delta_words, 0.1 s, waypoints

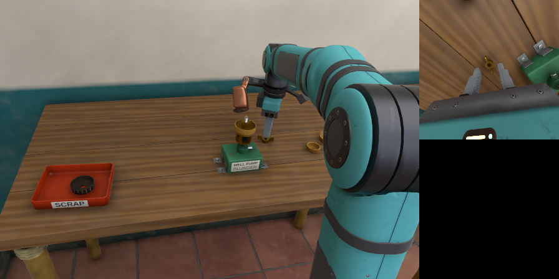R 206 530 824, 0 100 -1, -30 -1 -96, 37. Camera 1416, 3 57 82, 100 -5 0

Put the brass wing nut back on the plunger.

R left 1 down 24 away 1 tipaway 1
